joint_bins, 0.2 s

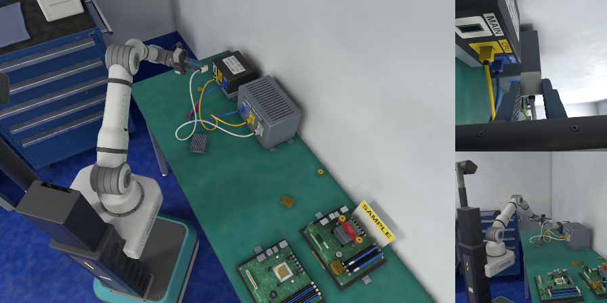R joints -8 50 83 -80 99 -135, 659 -138 142, -10 -99 -3, -1 -3 100, 27. Torso joints 424. Base. Camera -368 -507 1142, 53 12 -84, 25 -97 2

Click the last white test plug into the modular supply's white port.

128 154 96 128 134 119 0 128 128 128 128
